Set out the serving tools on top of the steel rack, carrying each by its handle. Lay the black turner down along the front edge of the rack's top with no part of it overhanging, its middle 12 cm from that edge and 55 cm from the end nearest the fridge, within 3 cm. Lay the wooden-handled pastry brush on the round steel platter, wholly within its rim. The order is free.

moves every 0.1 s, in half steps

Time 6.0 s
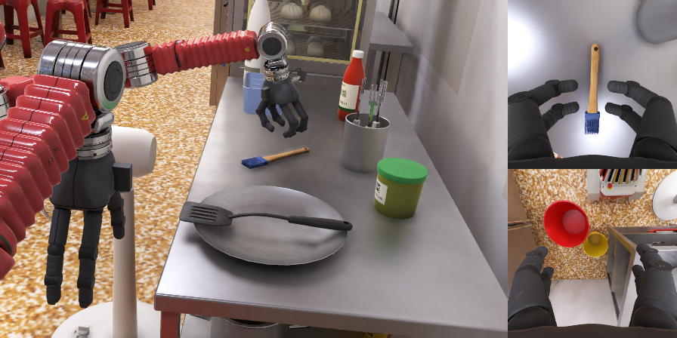C525 R455605407500600500506500600126t518426647i518574647m482574647r482426647e429583339 L530629592523597509562493422038t518527630i518473631m482473631r482527631e437592587

hold
R497498500502500499500 L499502498500500503500
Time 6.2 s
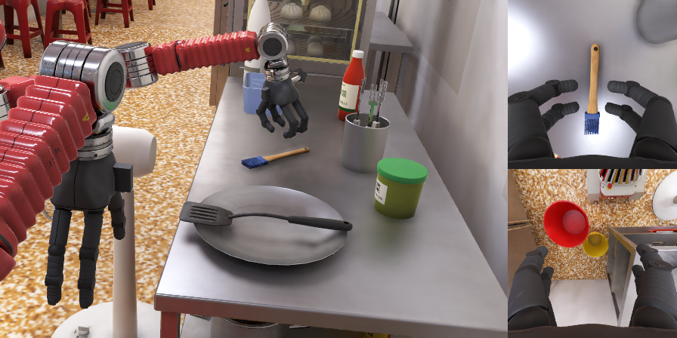C525 R455605407500600500506500600126t518426647i518574647m482574647r482426647e429583339 L530629592522597509562493422038t518527630i518473631m482473631r482527631e437592587

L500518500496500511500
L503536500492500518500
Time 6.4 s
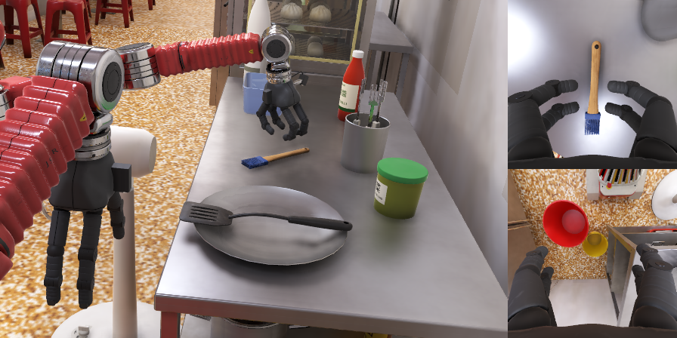C525 R455605407500600500506500600126t518426647i518574647m482574647r482426647e429584339 L530632592517598507562495422038t518527630i518473631m482473631r482527631e439592586

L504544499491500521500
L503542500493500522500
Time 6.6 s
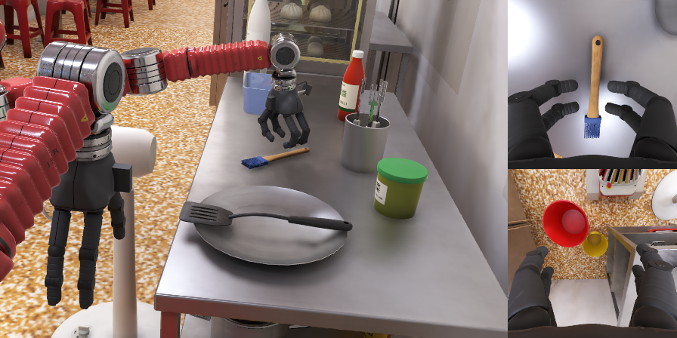C525 R455605407500600500506500600126t518426647i518574647m482574647r482426647e429584339 L531637592509600504563497422038t518527630i518473631m482473631r482527631e444593581

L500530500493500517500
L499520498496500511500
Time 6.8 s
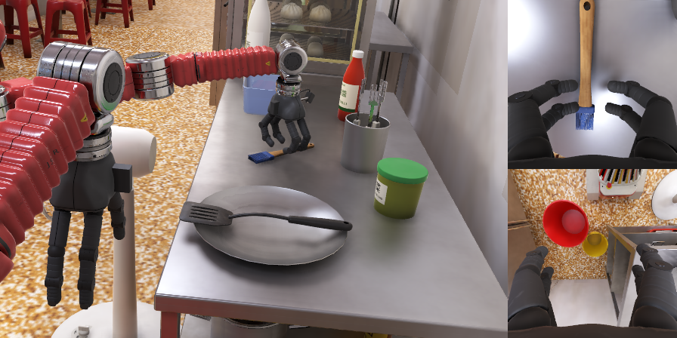C525 R455605407500600500506500600126t518426647i518574647m482574647r482426647e429584339 L531641591503600501563499422038t518527630i518473631m482473631r482527631e449594575

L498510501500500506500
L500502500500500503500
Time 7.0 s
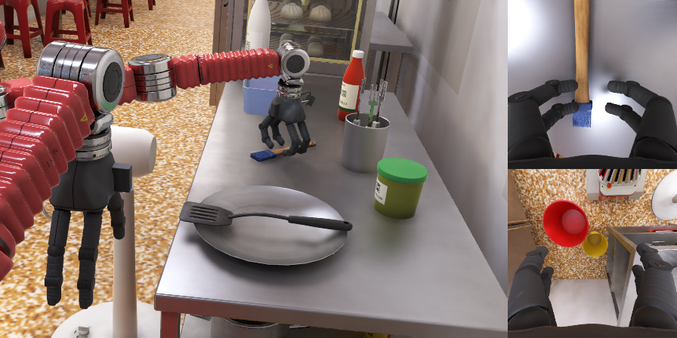C525 R455605407500600500506500600126t518426647i518574647m482574647r482426647e429584339 L531642592502600501563500422038t518527630i518473631m482473631r482527631e450594572

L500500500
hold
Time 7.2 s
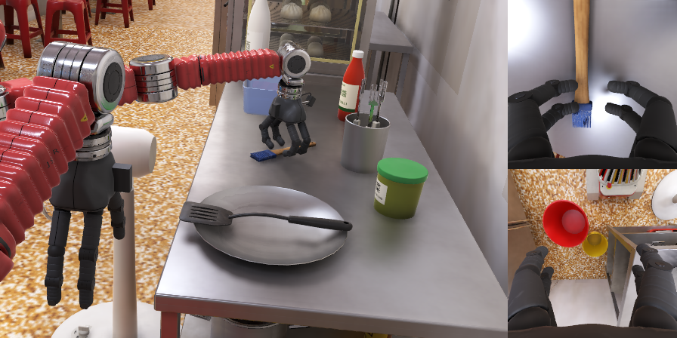C525 R455605407500600500506500600126t518426647i518574647m482574647r482426647e429584339 L531642592501600501563500422038t518527630i518473631m482473631r482527631e451594571

hold
L503486516503502495500
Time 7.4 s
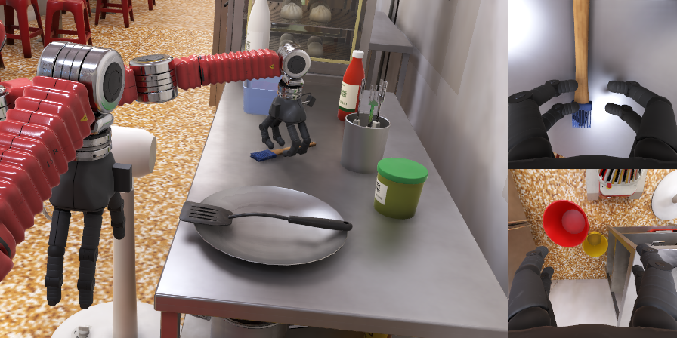C525 R455605407500600500506500600126t518426647i518574647m482574647r482426647e429584339 L531642592501600501563500422038t518527630i518473631m482473631r482527631e451594571

L509478532508504491500
L508484533508504491500
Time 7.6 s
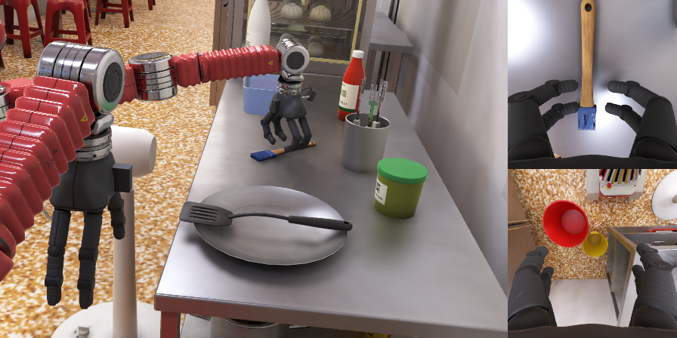C525 R455605407500600500506500600126t518426647i518574647m482574647r482426647e429584339 L532640596505600504561500421038t518527630i518473631m482473631r482527631e451593571

L507498523505502493500
L503506516503502495500
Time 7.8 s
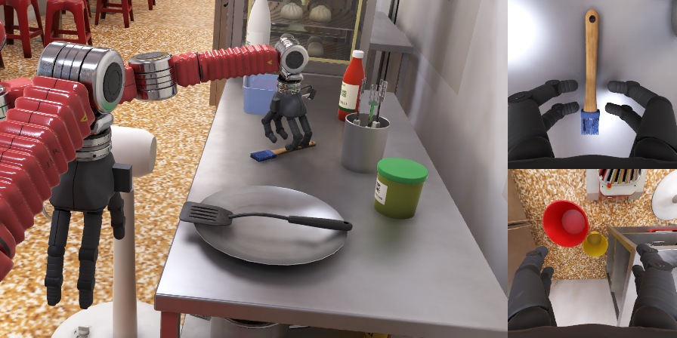C525 R455605407500600500506500600126t518426647i518574647m482574647r482426647e429584339 L533640598507600506561500421038t518527630i518473631m482473631r482527631e451593572

L502504509
hold
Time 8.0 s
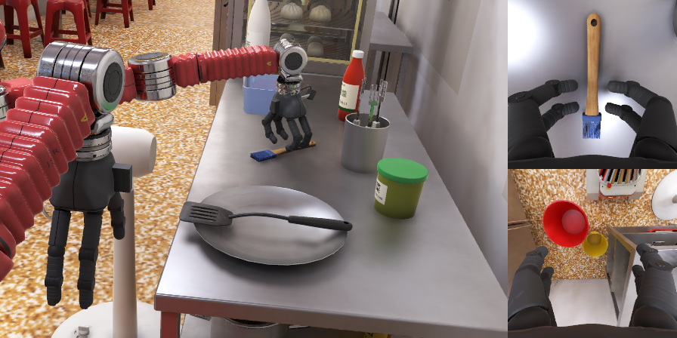C525 R455605407500600500506500600126t518426647i518574647m482574647r482426647e429584339 L533641599508599506560500420038t518527630i518473631m482473631r482527631e450594573

hold
hold
hold
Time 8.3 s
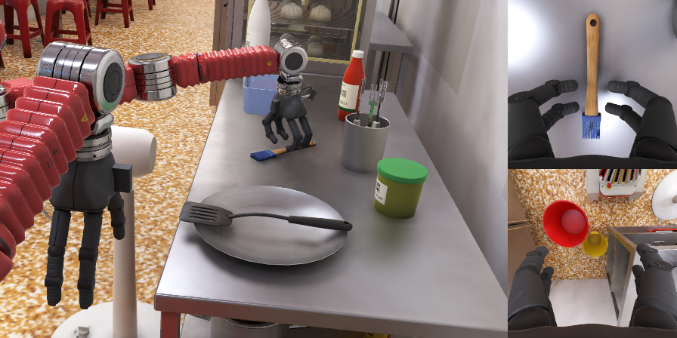C525 R455605407500600500506500600126t518426647i518574647m482574647r482426647e429584339 L533641599508599506560500420038t518527630i518473631m482473631r482527631e450594572

L497510500t500497500i500503500m500504500r500496500
L498524501502498499500t500499499i500502499m500503499r500497499
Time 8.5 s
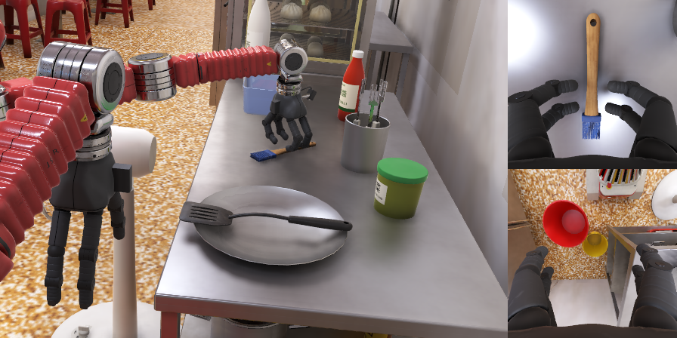C525 R455605407500600500506500600126t518426647i518574647m482574647r482426647e429584339 L533642599508599506560500420037t518526630i518474631m482474631r482526631e450594573

L498526501t500497499i500506498m500506498r500494498
L499520498t500499500i500502500m500502500r500498500
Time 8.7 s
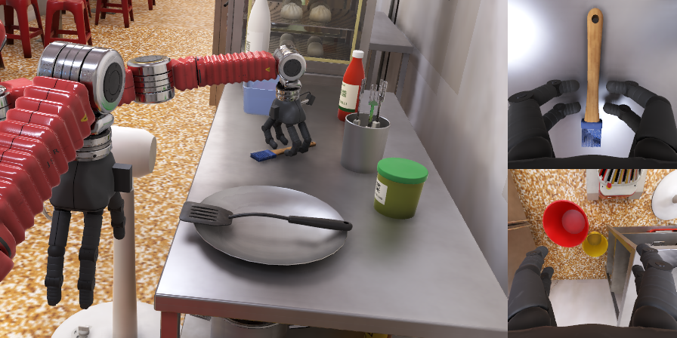C525 R455605407500600500506500600126t518426647i518574647m482574647r482426647e429584339 L533645599509599507561500421034t518525630i518475630m482476630r482524630e449596575

L499510498t500497501i500504501m500504501r500496501
L498508501t500497501i500504501m500503502r500497502
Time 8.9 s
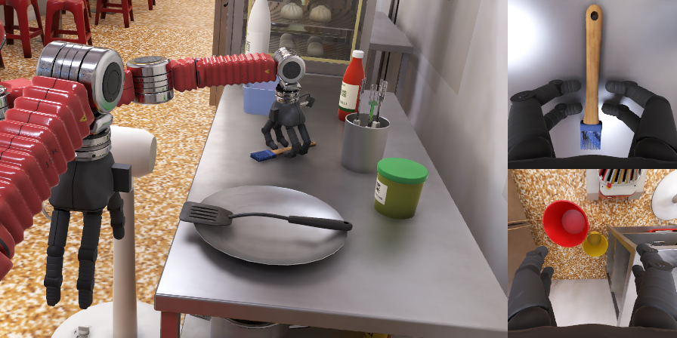C525 R454605407500600500506500600126t518426647i518574647m482574647r482426647e429584339 L533646599509599507561500421030t518524630i518477630m482478629r482522629e449597575

Lt500496500m500503501r500497501
L500506503t500496500i500505500m500503501r500497501
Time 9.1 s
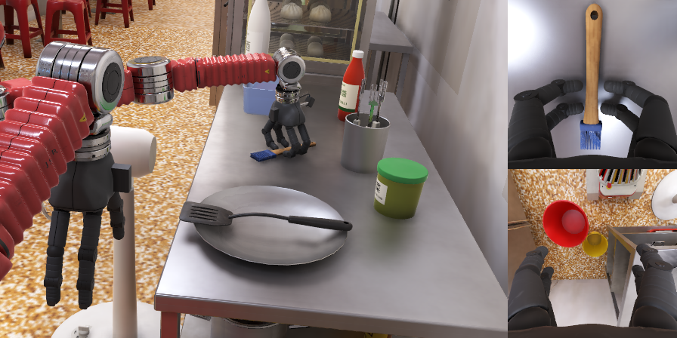C525 R454605407500600500506500600126t518426647i518574647m482574647r482426647e429584339 L533646599509599507561500421025t518521631i518480630m482481629r482519629e449597575

Lt500496500i500505500m500503502r500497502
Lt500496500i500505500m500503502r500497502
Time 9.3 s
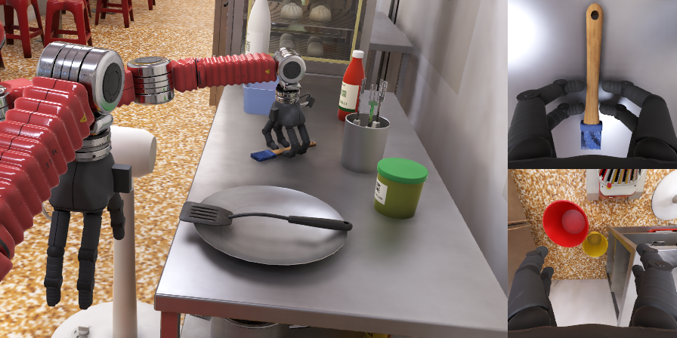C525 R455605407500600500506500600126t518426647i518574647m482574647r482426647e429584339 L533646599509599506561500421020t518519631i518483630m482482629r482518629e449597574

L498504501t500496500i500505500m500498502r500502502
L498504501t500496500i500505500
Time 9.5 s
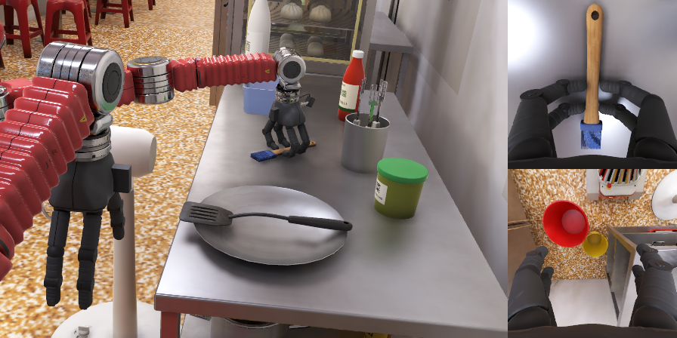C525 R455605407500600500506500600126t518426647i518574647m482574647r482426647e429584339 L533646599509599506561500421015t518517631i518486630m482482629r482518630e449597575

Lt500496500i500505500
L498502501t500501500i500501500m500499501r500501501
L500492503t500500499i500504498m500503500r500497500
